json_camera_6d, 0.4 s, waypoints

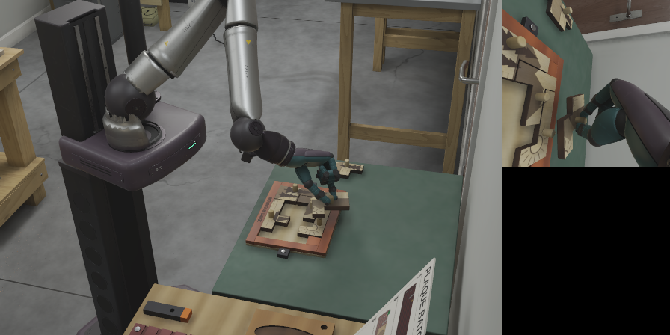R 175 63 1517, 49 87 1, 76 -43 48, 1, tips 15 34 124, 16 56 126, 7 44 67, -10 41 60, -21 40 54. Base. Camera 982, -5 -83 -55
{"arm": {"position": [0.175, 0.063, 1.517], "rotation": [-0.423, 0.225, 0.878, 0.763, -0.434, 0.479], "gripper": 0.001, "thumb": [0.015, 0.034, 0.124], "index": [0.016, 0.056, 0.126], "middle": [0.007, 0.044, 0.067], "ring": [-0.010, 0.041, 0.060], "little": [-0.021, 0.040, 0.054]}, "base": [0.000, 0.000, 0.000]}

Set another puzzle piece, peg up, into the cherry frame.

{"arm": {"position": [0.147, 0.060, 1.526], "rotation": [-0.660, 0.391, 0.641, 0.365, -0.579, 0.729], "gripper": 0.000, "thumb": [0.016, 0.041, 0.123], "index": [0.017, 0.049, 0.124], "middle": [0.007, 0.044, 0.067], "ring": [-0.010, 0.041, 0.060], "little": [-0.021, 0.040, 0.054]}, "base": [0.000, 0.000, 0.000]}
